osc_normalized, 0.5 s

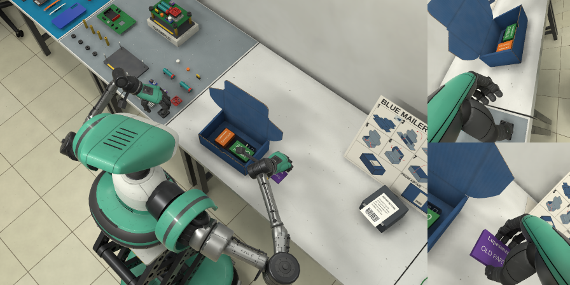R 442 -216 118, -1 0 -100, 100 2 -1, 47, tips 15 16 124, 21 78 125, 4 78 125, -13 75 121, -28 74 109. L 325 297 127, 0 0 -100, -65 76 0, 50, tips 15 -14 125, 21 -79 126, 4 -79 125, -13 -80 121, -28 -82 109. Base. Camera -169 -664 1699, 30 38 -87, 70 -71 -7

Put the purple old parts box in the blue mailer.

[0.031, 0.810, -0.017, -0.005, 0.001, 0.056, 0.32, 0.000, 0.000, 0.000, 0.000, 0.000, 0.000, 0.000, 0.000, 0.000, 0.000, 0.000, 0.000, 0.000, 0.000, 0.000, 0.000, 0.000, 0.000, 0.000, 0.000, 0.000, -0.02, 0.000, 0.000, 0.000, 0.000, 0.000, 0.000, 0.000, 0.000, 0.000, 0.000, 0.000, 0.000, 0.000, 0.000, 0.000, 0.000, 0.000, 0.000]
